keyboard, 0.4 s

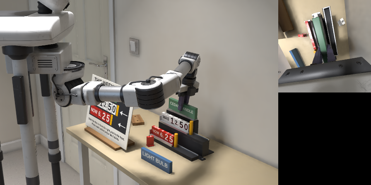R 189 579 1570, -11 98 14, 80 1 60, 15. Base. Camera 753, 0 31 95, 100 0 0

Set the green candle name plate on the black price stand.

> d6 f5 w37 k6 q1 j3 x15
